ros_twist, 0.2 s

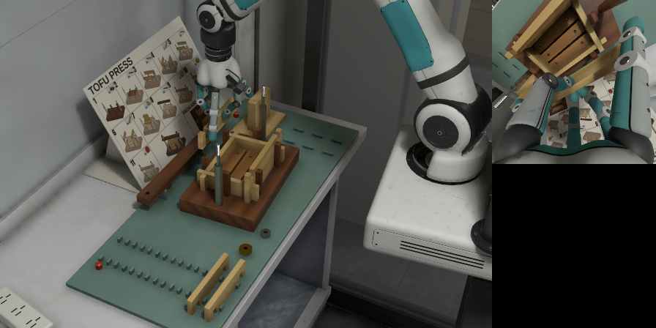R 584 -123 977, 0 1 -100, 100 -7 0, 7, tips 0 -13 146, 100 -32 140, 6 9 146, -6 9 146, -100 -32 140. Base. Camera 11 1234 1960, 28 -74 -61, -94 -35 0

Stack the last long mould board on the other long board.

twist: {linear: {x: -0.010, y: -0.009, z: -0.171}, angular: {x: 0.01, y: -0.01, z: 0.07}}
gripper: {position: 0.004}
thumb: {thumb_x: 0.000, thumb_y: 0.000, thumb_z: 0.000}
index: {index_x: 0.000, index_y: 0.000, index_z: 0.000}
middle: {middle_x: 0.000, middle_y: 0.000, middle_z: 0.000}
ring: {ring_x: 0.000, ring_y: 0.000, ring_z: 0.000}
little: {little_x: 0.000, little_y: 0.000, little_z: 0.000}
cmd_vel: {linear: {x: 0.000, y: 0.000}, angular: {z: 0.00}}
